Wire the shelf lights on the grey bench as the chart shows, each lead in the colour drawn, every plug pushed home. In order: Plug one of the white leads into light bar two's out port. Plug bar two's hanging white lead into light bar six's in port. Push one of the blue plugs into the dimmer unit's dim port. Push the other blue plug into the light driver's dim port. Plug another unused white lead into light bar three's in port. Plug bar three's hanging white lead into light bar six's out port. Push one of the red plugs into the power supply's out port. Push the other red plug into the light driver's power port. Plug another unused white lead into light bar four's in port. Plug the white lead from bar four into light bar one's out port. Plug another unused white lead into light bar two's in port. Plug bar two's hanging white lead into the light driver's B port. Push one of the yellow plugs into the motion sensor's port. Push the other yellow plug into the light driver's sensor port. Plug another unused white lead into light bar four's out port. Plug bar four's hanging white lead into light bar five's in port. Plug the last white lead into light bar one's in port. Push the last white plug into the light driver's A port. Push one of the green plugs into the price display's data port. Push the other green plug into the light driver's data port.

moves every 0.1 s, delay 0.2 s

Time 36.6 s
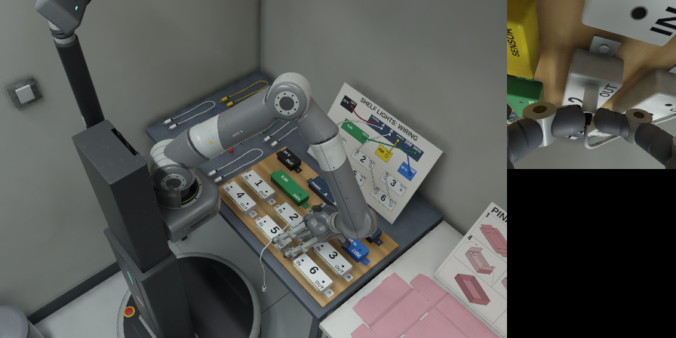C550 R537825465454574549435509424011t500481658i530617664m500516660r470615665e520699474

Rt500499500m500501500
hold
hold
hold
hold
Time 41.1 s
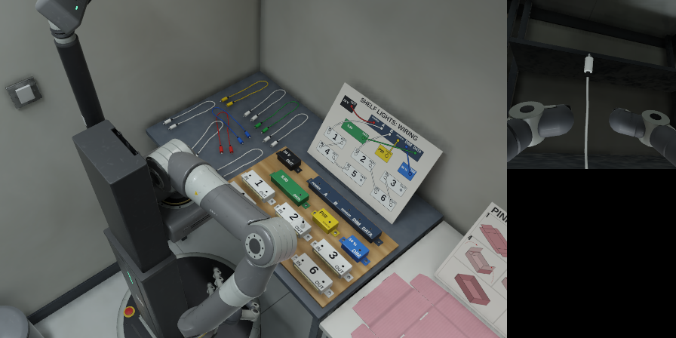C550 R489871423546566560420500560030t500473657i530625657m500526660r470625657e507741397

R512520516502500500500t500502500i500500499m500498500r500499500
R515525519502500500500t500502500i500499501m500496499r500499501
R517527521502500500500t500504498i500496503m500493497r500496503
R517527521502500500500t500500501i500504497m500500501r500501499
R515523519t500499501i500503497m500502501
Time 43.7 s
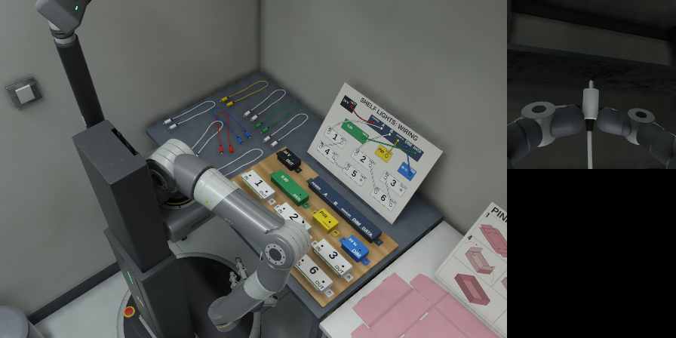C550 R507894446545562564420496560008t500482657i530621660m500513659r470622659e518762408

Ri500492506r500492506
Ri500492505r500492506
Ri500492505r500492505
R499500499i500492505
R494498496502502498500i500492505r500497502
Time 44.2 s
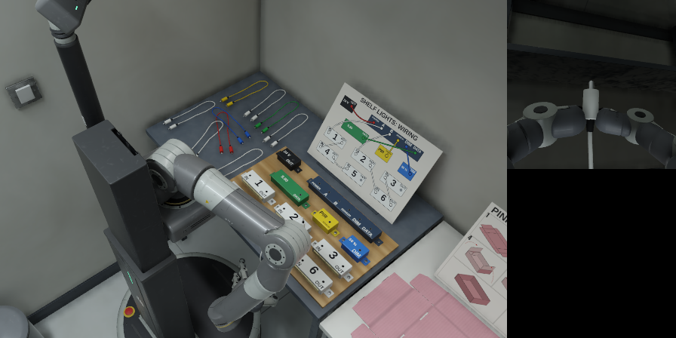C550 R507894446545562564420496560007t500483657i530609669m500513659r470611668e518762408

R488496491505505496500i500492505r500495503
R481494485509507494500
R477490481511507493500r500498501
R483479475510506496500i500499500m500476485r500499500
R492467470509505500500
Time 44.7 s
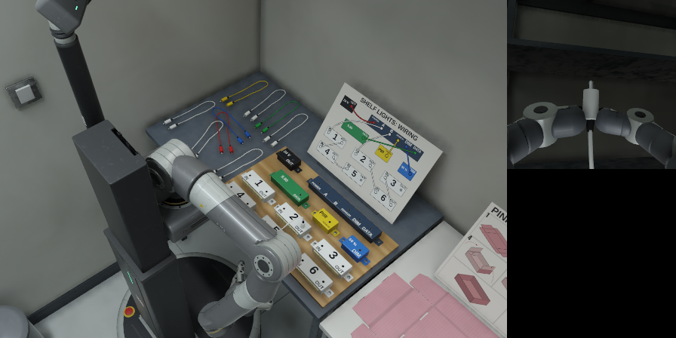C550 R500891441554553566425495566007t500483657i530599675m500513659r470602673e504767394

R503460469506502504500r500497501
R510457470504500507500i500498501r500496502
R514456471504499508500
R514456471504499508500i500497501r500496502
R513456471503499508500
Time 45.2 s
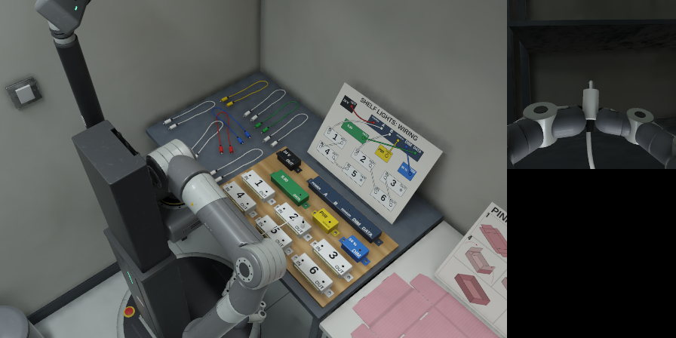C550 R500871425555548568430483569007t500483657i530597676m500513659r470599675e504748393

R513456472503499508500
R514455471503500508500
R514455470503500508500
R514456471503499508500r500498500
R514456473503499507500
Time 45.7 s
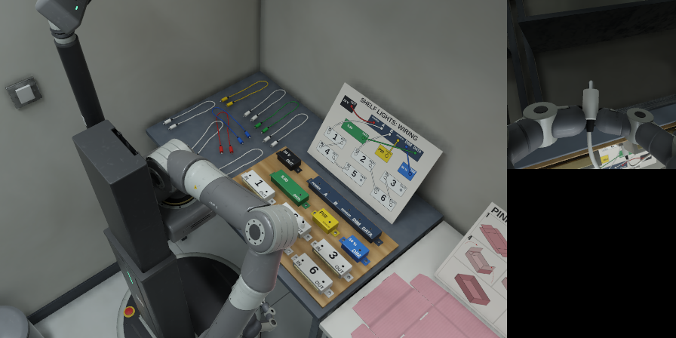C550 R506847408547553571434468568007t500483657i530594676m500513659r470596676e507726402

R517454479501498505500
R519454491499496503500
R523461512495494497500
R524470531492491491500
R524476541491490488500
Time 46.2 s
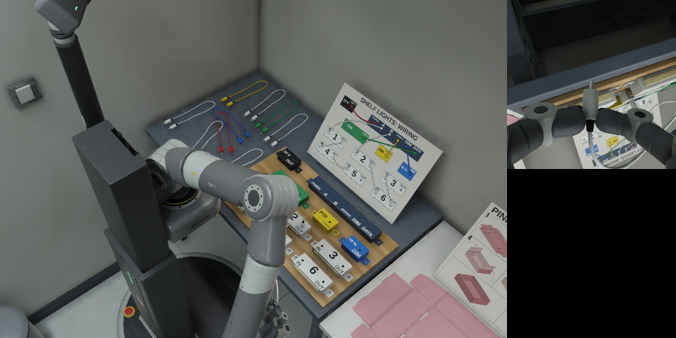C550 R514823398538557573434461565007t500483657i530594676m500513659r470594676e508708414

R522478543491490488500e495463539
R522478543491490488500
R522477543492490489500
R522479544493491491500
R520485540495492494500
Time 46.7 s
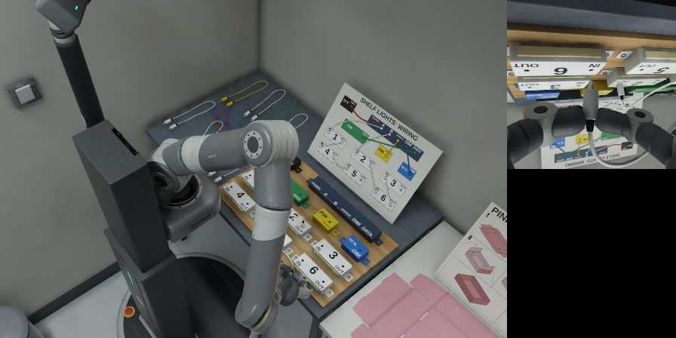C550 R527810421538562569418489555007t500483657i530594676m500513659r470594676e505688437

R513508526498495497500
R506532511
R502535502
R500525500
R499513500
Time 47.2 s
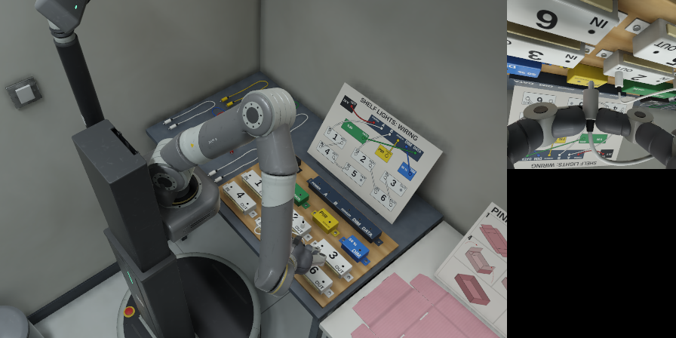C550 R535814436536563569412498547007t500483657i530594676m500513659r470594676e510690444

hold
hold
hold
hold
R500504500501501499500
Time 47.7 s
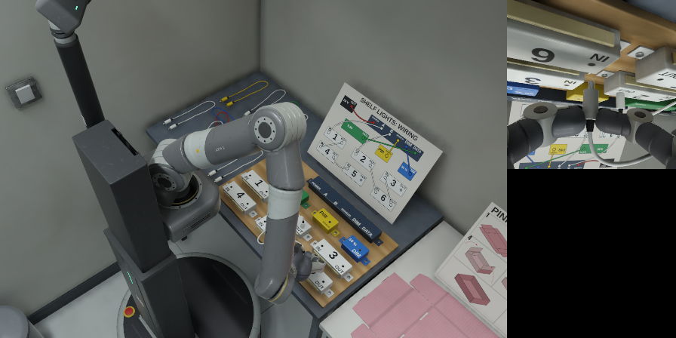C550 R535819435536563569412499548007t500483657i530594676m500513659r470594676e512693443

R501507501502501499500
R501508501
R500507501
R499506501
R500505500
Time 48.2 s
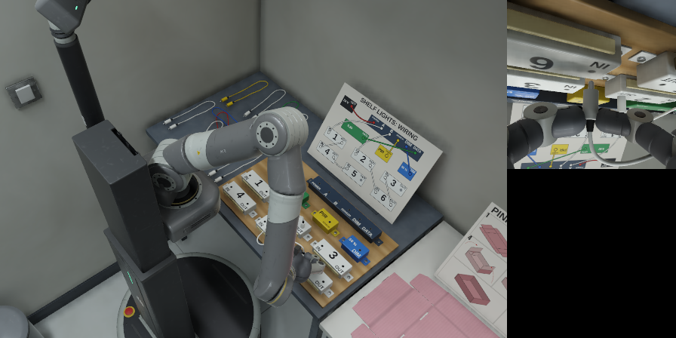C550 R535822436537562569412498548007t500483657i530594676m500513659r470594676e514696441

R500504499
R500503500t500513493m500476484
hold
hold
R500503500
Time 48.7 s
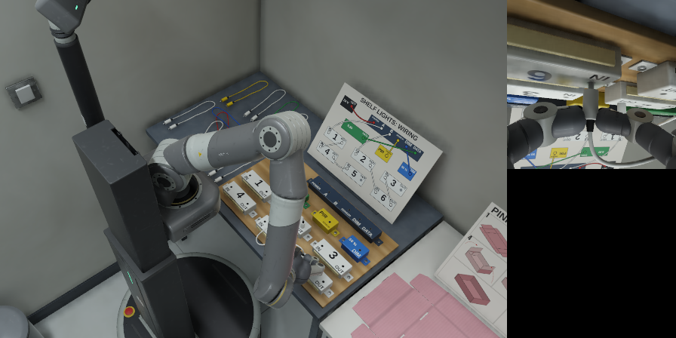C550 R535824436537561569412499548007t500483657i530594676m500513659r470594676e515697440

R500504500
R500505500
R500506500
R500507501
R500507501500500500500
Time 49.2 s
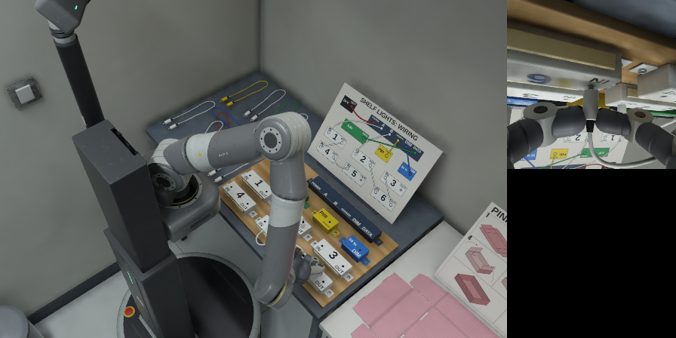C550 R535825436537561569412499548007t500483657i530594676m500513659r470594676e515698439

R500507501
R500506501
R500506501
Rt500514492m500477485
hold
